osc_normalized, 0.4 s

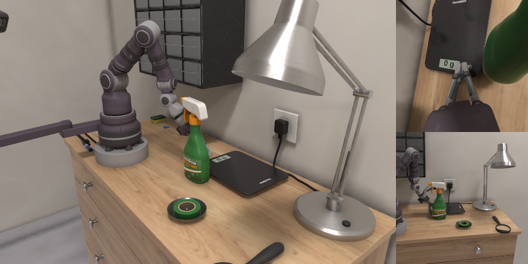R 237 165 774, 53 33 -78, 37 -92 -14, 0. Camera 897 -348 1142, -76 55 -34, 59 80 -2

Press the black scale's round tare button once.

[0.001, 0.001, -0.055, 0.000, 0.000, 0.000, 0.99]
